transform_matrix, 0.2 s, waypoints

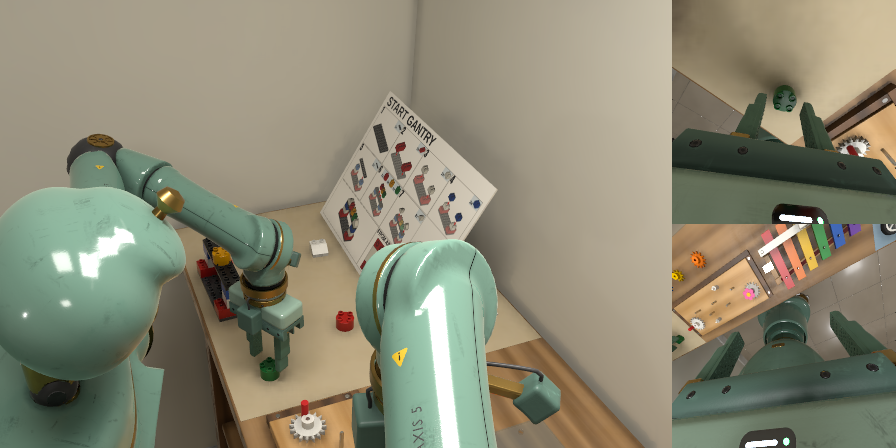R 403 -83 319, 0 0 -100, 0 -100 0, 110. L 292 398 41, 1 0 -100, 71 -70 0, 44. Base. Camera 304 -441 821, 9 84 -54, 99 -10 1
right matrix: 1.000 0.001 -0.001 0.403 0.001 -1.000 0.000 -0.083 -0.001 0.000 -1.000 0.319; gripper: 0.110
left matrix: 0.701 0.713 0.006 0.292 0.713 -0.701 -0.001 0.398 0.003 0.005 -1.000 0.041; gripper: 0.044
base: 0.000 0.000 0.000

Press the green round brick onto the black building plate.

right matrix: 1.000 0.000 -0.001 0.403 0.000 -1.000 0.000 -0.083 -0.001 0.000 -1.000 0.319
left matrix: 0.701 0.713 0.006 0.293 0.713 -0.701 -0.001 0.398 0.003 0.005 -1.000 0.024
